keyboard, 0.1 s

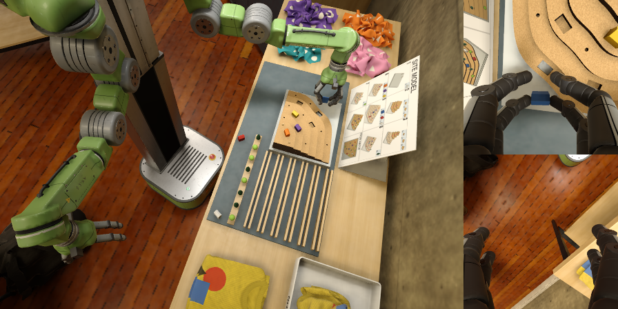R -374 806 107, 0 100 0, 91 0 41, 126, tips 18 -74 147, 18 74 147, -18 74 147, -18 -74 147. L 399 915 686, 0 97 -25, -97 6 24, 22, tips 19 19 147, 18 -19 147, -18 -20 147, -18 20 147. Base. Camera 1028, 1 90 43, 100 -1 0

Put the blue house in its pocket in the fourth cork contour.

L> a11 r1 s15 e8
